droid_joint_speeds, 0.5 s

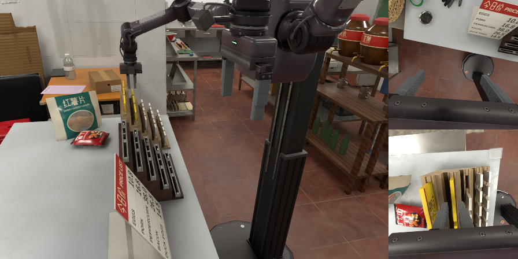R joints 96 66 -125 57 -65 18 0, 463 -594 236, 0 0 -100, -99 10 0, 19. L joints -3 139 0 101 -74 47 109, 406 451 547, 0 0 -100, 0 -100 0, 110. Torso joints 934. Base. Camera 664 895 743, -31 -83 -46, -94 34 3

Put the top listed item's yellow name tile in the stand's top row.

[-0.14, 0.00, 0.16, -0.05, -0.02, -0.04, -0.04, 0.82, 0.00, 0.00, 0.00, 0.00, 0.00, 0.00, 0.00, 0.00, 0.001, 0.000, 0.000, 0.000]
